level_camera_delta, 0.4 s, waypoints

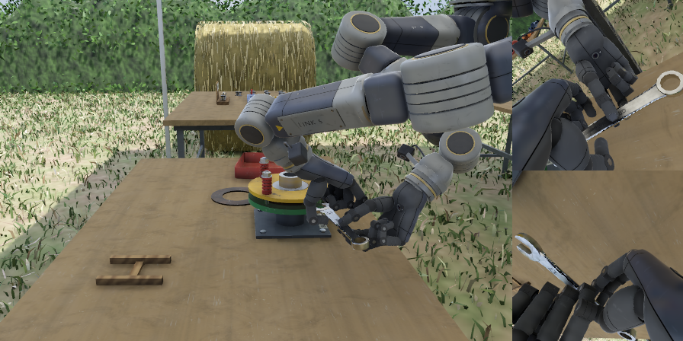R 155 313 711, -96 9 -26, 7 99 8, 1, tips 16 36 124, 22 52 124, 4 51 123, -10 37 59, -21 38 55. L 143 316 739, 12 99 3, -96 12 -24, 18, tips 17 -24 106, 17 -70 108, 7 -44 73, -10 -41 62, -22 -40 56. Base. Camera 424, 0 28 96, 100 1 0

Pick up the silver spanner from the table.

R500500500500500500499t501509497i499492497m500498499r500500500l501500500 L501468494500494500499t501500500i500501500m500500501r500500503l500500503 B500500500
